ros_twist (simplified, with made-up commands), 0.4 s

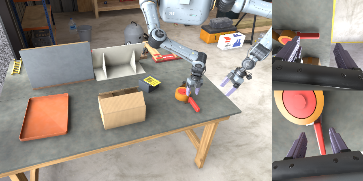R 280 146 92, 0 0 -100, -49 87 0, 56. L 321 333 194, 12 -41 -91, 96 27 0, 85. Base. Camera 1478 48 999, -76 -19 -62, -25 97 1

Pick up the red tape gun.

right_twist: {linear: {x: -0.001, y: 0.002, z: -0.050}, angular: {x: 0.00, y: 0.00, z: 0.00}}
right_gripper: {position: 0.056}
left_twist: {linear: {x: 0.000, y: 0.000, z: 0.000}, angular: {x: 0.00, y: 0.00, z: 0.00}}
left_gripper: {position: 0.085}
cmd_vel: {linear: {x: 0.000, y: 0.000}, angular: {z: 0.000}}
